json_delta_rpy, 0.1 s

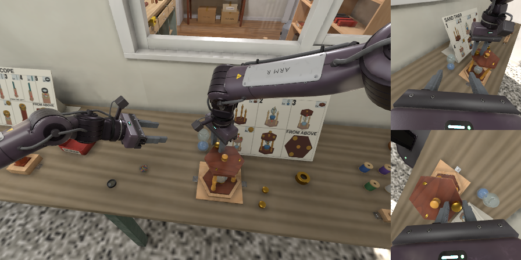R 541 -27 1008, 0 0 -100, 76 65 0, 32. L 524 174 1074, 48 -70 -53, -82 -57 0, 64. Base. Head 6 47. Camera 135 12 1519, 68 7 -73, 10 -99 0

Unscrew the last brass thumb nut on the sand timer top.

{"right": {"position": {"x": 0.6, "y": 0.1, "z": 0.3}, "rotation": {"roll": -0.4, "pitch": 0.0, "yaw": -12.5}, "grip": 0.35}, "left": {"position": {"x": 0.6, "y": -0.6, "z": -0.2}}}
